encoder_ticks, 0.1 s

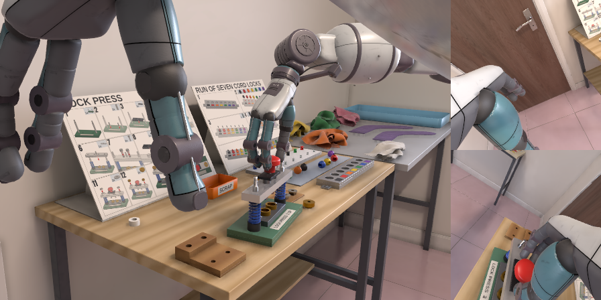R joints 142 58 -100 105 119 -60 -36, 710 -185 157, 0 -1 -100, 22 98 -1, 45, tips 21 25 153, 34 90 155, 9 91 155. L joints 131 85 -62 123 86 -88 37, 598 428 307, 0 0 -100, -100 0 0, 119, tips 22 14 152, 30 -130 154, 6 -130 154. Torso joints 267. Base. Camera 396 625 387, 45 -86 -24, -88 -47 2
3665,2707,915,3245,3403,1363,1639,45,21,25,153,34,90,155,9,91,155,3541,3016,1348,3442,3022,1045,2468,119,22,14,152,30,-130,154,6,-130,154,267,0,0,2048

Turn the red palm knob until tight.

3621,2649,961,3149,3516,1208,1351,45,21,25,153,34,91,155,9,91,155,3541,3016,1348,3441,3022,1045,2467,119,22,14,152,30,-130,154,6,-130,154,267,0,0,2048
